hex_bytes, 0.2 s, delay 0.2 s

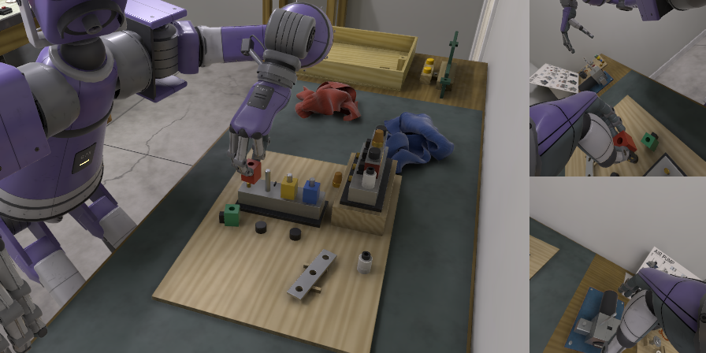R -253 355 296, 0 100 0, 84 0 -55, 96, tips 15 -12 123, 21 106 124, 4 106 125, -13 107 122. L -23 462 686, 0 100 0, 50 1 87, 21, tips 15 -27 124, 24 -64 126, 7 -63 126, -10 -42 56. Base. Camera 603, 0 58 81, 100 0 0

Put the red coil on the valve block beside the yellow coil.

8008008008008008000008008008008008008008008008008008008007D38D283380B7FD729EE7800800800800800800800800800800800800800800800
